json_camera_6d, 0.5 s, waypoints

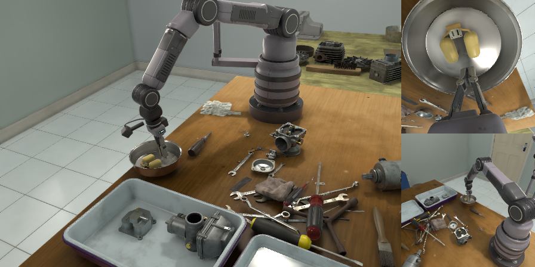R -114 55 1085, 18 79 58, -65 -35 67, 0. Camera 628, -5 -87 -50
{"arm": {"position": [-0.114, 0.055, 1.085], "rotation": [-0.738, 0.501, -0.452, -0.651, -0.350, 0.674], "gripper": 0.000}}

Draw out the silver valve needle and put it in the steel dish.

{"arm": {"position": [-0.114, 0.054, 1.084], "rotation": [-0.738, 0.502, -0.452, -0.651, -0.350, 0.674], "gripper": 0.014}}
